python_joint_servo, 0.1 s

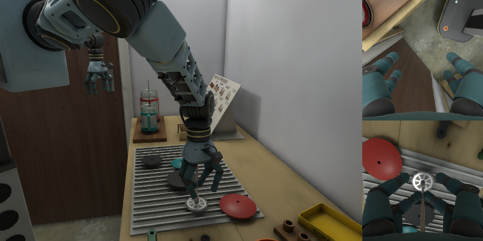R joints 58 107 -101 118 -108 52 41, 243 -491 845, -3 -7 -100, -92 40 0, 43, tips 19 -29 131, 19 30 131, -19 8 129, -19 -8 128. L joints 83 62 -88 126 -95 89 -101, 383 203 999, 0 0 -100, -97 -26 0, 80, tips 19 48 131, 19 -48 131, -19 -48 131, -19 48 131. Torso joints 759. Base. Camera -177 -793 1201, 71 62 -32, 66 -76 -1
right.servo_j([1.015, 1.859, -1.767, 2.052, -1.885, 0.902, 0.724])
right.gripper.move(0.043)
right.move_thumb(0.019, -0.029, 0.131)
right.move_index(0.019, 0.030, 0.131)
right.move_middle(-0.019, 0.008, 0.129)
right.move_ring(-0.019, -0.008, 0.128)
left.servo_j([1.454, 1.077, -1.538, 2.199, -1.660, 1.549, -1.755])
left.gripper.move(0.080)
left.move_thumb(0.019, 0.048, 0.131)
left.move_index(0.019, -0.048, 0.131)
left.move_middle(-0.019, -0.048, 0.131)
left.move_ring(-0.019, 0.048, 0.131)
torso.move(0.759)
base.move(0.000, 0.000, 0.000)

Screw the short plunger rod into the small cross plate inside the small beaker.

right.servo_j([1.035, 1.857, -1.789, 2.050, -1.853, 0.926, 1.180])
right.move_index(0.019, 0.029, 0.131)
right.move_middle(-0.019, -0.005, 0.122)
right.move_ring(-0.019, 0.005, 0.121)
left.servo_j([1.454, 1.075, -1.538, 2.199, -1.660, 1.549, -1.755])
